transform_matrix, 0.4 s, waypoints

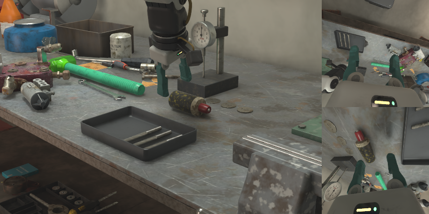R 655 -95 77, 27 16 -95, -96 0 -27, 51. L 402 23 278, 0 0 -100, 0 100 0, 72. Camera -29 -799 373, 64 69 -33, 73 -68 -2
right matrix: 0.045 -0.963 0.266 0.655 -0.987 -0.001 0.163 -0.095 -0.157 -0.270 -0.950 0.077; gripper: 0.051
left matrix: -1.000 0.000 -0.001 0.402 0.000 1.000 0.001 0.023 0.001 0.001 -1.000 0.278; gripper: 0.072

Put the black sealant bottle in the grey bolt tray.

right matrix: 0.046 -0.956 0.290 0.683 -0.990 -0.005 0.140 -0.092 -0.132 -0.294 -0.947 0.079
